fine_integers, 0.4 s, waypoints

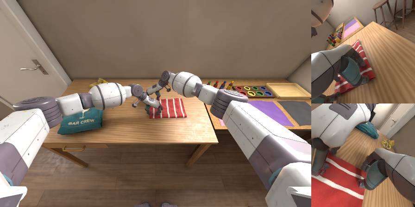R 775 23 832, 0 0 -100, 2 100 0, 40, tips 21 28 153, 30 88 154, 6 89 154. L 634 17 834, 0 -1 -100, -3 100 -1, 40, tips 21 -28 153, 30 -88 154, 6 -88 154. Base. Head 0 49. Camera 106 0 1545, 66 0 -75, 0 -100 0
77495,2284,83193,-383,-31399,-4,4049,2140,2760,15322,2983,8846,15417,602,8851,15435,63392,1658,83376,505,-31390,91,4024,2125,-2763,15316,2976,-8815,15447,598,-8838,15427,0,0,0,9,8484

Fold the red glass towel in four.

77370,2499,81877,-368,-31408,4,4014,2154,2748,15324,2980,8852,15414,608,8791,15428,63343,1633,82005,500,-31395,88,4018,2142,-2756,15313,2973,-8822,15444,601,-8845,15423,11,-27,4,9,8478
